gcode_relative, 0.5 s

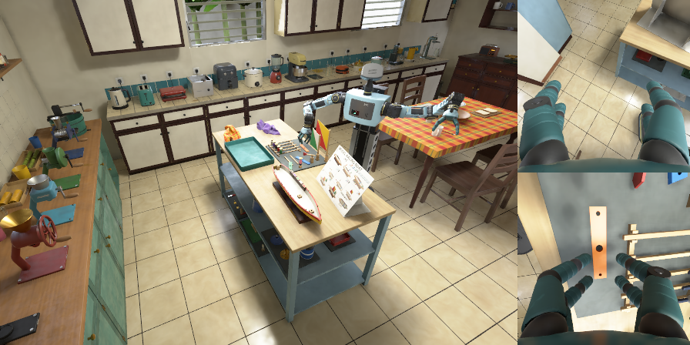R 419 -326 70, 16 -4 -99, 87 -48 16, 33, tips 19 -24 131, 19 24 131, -19 24 131, -19 -24 131. L 232 613 395, 62 10 -78, 8 -99 -7, 112, tips 19 66 131, 19 -66 131, -19 -66 131, -19 66 131. Base. Camera 2212 782 1202, -60 -56 -57, -66 75 -2

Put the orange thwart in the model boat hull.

T1 G91 G1 X1.1 Y0.2 Z-28.3 A2.1 B6.7 C0.1 S32.4
T2 G91 G1 X0.4 Y0.0 Z-0.1
